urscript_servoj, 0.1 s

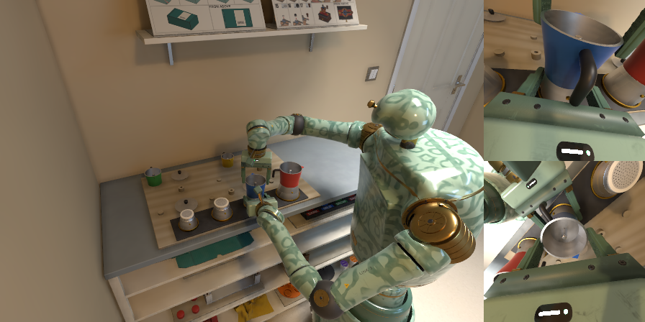R joints 95 31 -73 94 -141 131 105, 522 -143 1002, 0 1 -100, 100 -1 0, 82. L joints 56 15 -65 91 -122 34 -28, 521 -139 919, 28 -91 -31, -96 -30 1, 75. Torso joints 279. Base. Camera 500 725 1637, 7 -84 -53, -100 -9 0
servoj([1.6517, 0.5364, -1.2749, 1.6369, -2.4684, 2.2873, 1.8281]) # right
rq_move(65) # right
servoj([0.9836, 0.2583, -1.1261, 1.5966, -2.1277, 0.6005, -0.4934]) # left
rq_move(81) # left
set_torso([0.279])
set_base([0.000, 0.000, 0.0000])

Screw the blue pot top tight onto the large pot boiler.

servoj([1.6383, 0.5367, -1.2621, 1.6363, -2.4827, 2.3003, 2.3045]) # right
rq_move(88) # right
servoj([0.9834, 0.2571, -1.1262, 1.5953, -2.1331, 0.6014, -0.4902]) # left
rq_move(114) # left
set_base([0.000, 0.000, -0.0001])
